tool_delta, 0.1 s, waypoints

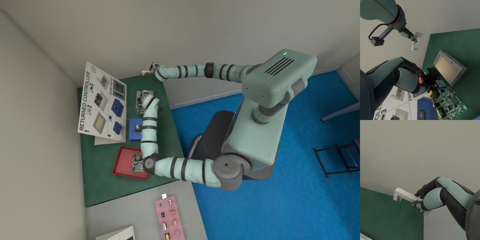R -158 874 672, -45 89 12, -1 -14 99, 9, tips 12 30 105, 18 52 107, 2 51 108. L -195 862 460, -47 88 3, 6 7 -100, 21, tips 13 -22 106, 18 -57 106, 4 -55 107. Base. Camera 1005, 3 93 36, 100 -3 0

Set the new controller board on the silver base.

R500500500501500500491t500515495i499492498m501493497 L521426551499499497486t500487497i499508498m500506498 B500500500
